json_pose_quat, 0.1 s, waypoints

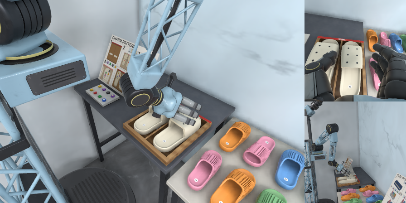R 468 -247 936, 77 -6 -64, 2 -99 11, 106, tips 0 -67 176, 30 59 178, 0 62 179, -30 62 178. Camera -1 -584 1399, 53 59 -61, 75 -67 1
{"arm": {"position": [0.468, -0.247, 0.936], "rotation": [0.048, 0.904, 0.031, 0.423], "gripper": 0.106, "thumb": [0.000, -0.067, 0.176], "index": [0.030, 0.059, 0.178], "middle": [0.000, 0.062, 0.179], "ring": [-0.030, 0.062, 0.178]}}

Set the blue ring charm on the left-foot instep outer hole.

{"arm": {"position": [0.468, -0.247, 0.938], "rotation": [0.045, 0.904, 0.035, 0.424], "gripper": 0.105, "thumb": [0.000, -0.065, 0.176], "index": [0.030, 0.062, 0.178], "middle": [0.000, 0.063, 0.178], "ring": [-0.030, 0.063, 0.178]}}
